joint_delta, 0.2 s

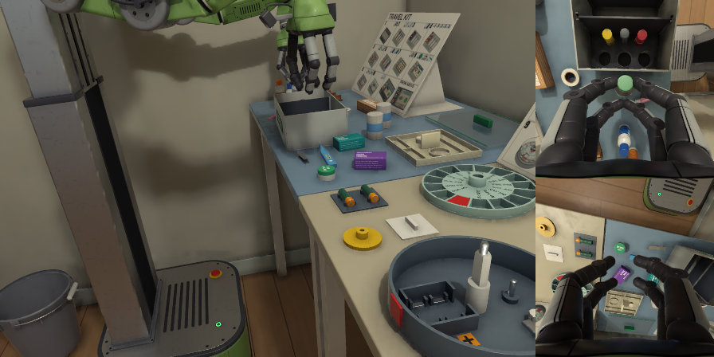R joints 22 -29 91 51 122 146 -4, 434 -340 998, 0 0 -100, -22 97 0, 24, tips 18 -20 147, 18 20 147, -18 20 147, -18 -19 146. L joints -3 -19 81 35 55 -120 42, 498 113 921, -1 -24 -97, -100 8 -1, 16, tips 19 16 146, 18 -16 146, -18 -6 147, -18 4 146. Torso joints 778. Base. Camera 247 -1069 1147, 10 91 -41, 98 -16 -11

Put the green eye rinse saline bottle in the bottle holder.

R500500499500501499500501t500499500i500500500m500500500r500500500 L502501501499501497500485t500490496i500516493m500516492r500483491 B500500500
